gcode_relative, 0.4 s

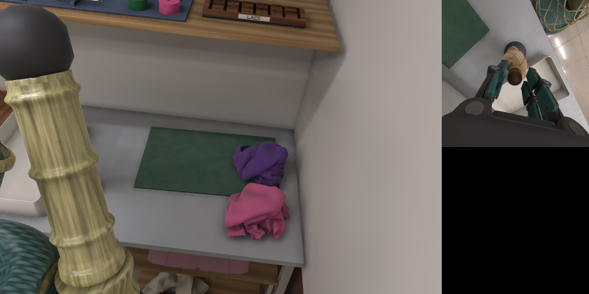R 613 122 319, 0 0 -100, -67 74 0, 39. Base. Camera -204 -415 1058, 74 6 -67, 15 -99 8

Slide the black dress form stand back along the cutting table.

G91 G1 X0.2 Y-0.1 Z3.8 A0.0 B0.0 C1.5 S40.1
